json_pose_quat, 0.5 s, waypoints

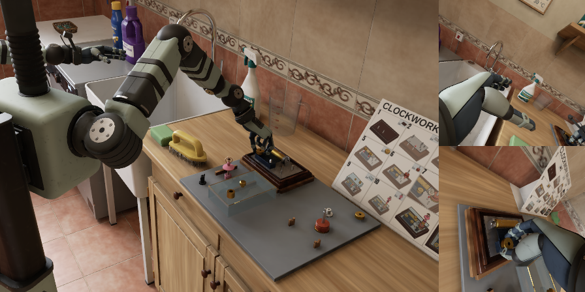R 552 -357 70, 0 0 -100, 18 -98 0, 18, tips 13 24 104, 20 54 105, 6 55 106, -8 36 47. L 534 202 270, 19 -97 -15, -98 -19 0, 81, tips 13 10 103, 18 -89 104, 3 -89 105, -11 -90 102. Base. Camera -514 -808 761, 75 42 -51, 50 -86 3
{"right": {"position": [0.552, -0.357, 0.070], "rotation": [0.000, 0.996, 0.091, -0.001], "gripper": 0.018, "thumb": [0.013, 0.024, 0.104], "index": [0.020, 0.054, 0.105], "middle": [0.006, 0.055, 0.106], "ring": [-0.008, 0.036, 0.047]}, "left": {"position": [0.534, 0.202, 0.270], "rotation": [0.417, 0.585, -0.480, 0.503], "gripper": 0.081, "thumb": [0.013, 0.010, 0.103], "index": [0.018, -0.089, 0.104], "middle": [0.003, -0.089, 0.105], "ring": [-0.011, -0.090, 0.102]}, "base": [0.000, 0.000, 0.000]}

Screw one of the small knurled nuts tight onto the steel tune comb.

{"right": {"position": [0.554, -0.356, 0.070], "rotation": [0.003, 0.940, -0.342, -0.001], "gripper": 0.003, "thumb": [0.015, 0.038, 0.100], "index": [0.019, 0.048, 0.103], "middle": [0.005, 0.047, 0.103]}, "left": {"position": [0.534, 0.202, 0.271], "rotation": [0.416, 0.586, -0.481, 0.503]}, "base": [-0.001, 0.000, 0.000]}
